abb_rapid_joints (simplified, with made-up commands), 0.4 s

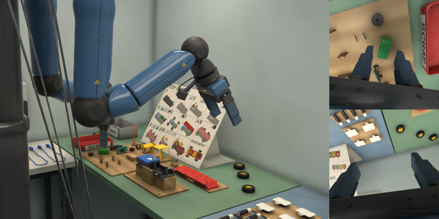R joints 11 -11 134 1 -93 -3, 439 -282 294, 50 -7 -86, 14 99 0, 94. L joints 27 -4 88 0 -84 -52, 368 361 52, 0 0 -100, 43 90 0, 40. Torso joints 831. Base. Camera -414 -1189 595, 56 80 -23, 82 -57 2
T_ROB_R: MoveAbsJ [11.3,-11.2,134.0,1.4,-92.6,-2.9], v10, fine, tool0;
T_ROB_R: g_MoveTo 94.0;
T_ROB_L: MoveAbsJ [26.8,-4.2,88.3,0.1,-84.2,-52.1], v10, fine, tool0;
T_ROB_L: g_MoveTo 40.1;
Set_torso [830.6];
Set_base [0.0,0.0,0.0];

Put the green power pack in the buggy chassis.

T_ROB_L: MoveAbsJ [26.6,-3.5,84.5,0.0,-81.1,-55.5], v50, fine, tool0;
Set_base [-0.1,0.1,0.0];
